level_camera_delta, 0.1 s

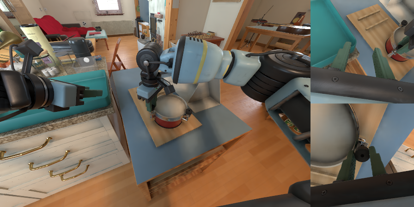R -16 325 320, -1 100 0, -52 0 -85, 27. L -206 206 272, 26 58 77, 95 0 -32, 43. Base. Head -8 44. Camera 455, 0 69 72, 100 0 0

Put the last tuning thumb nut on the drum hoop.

R500502500500500500473 L500500500500500500500 B500500500
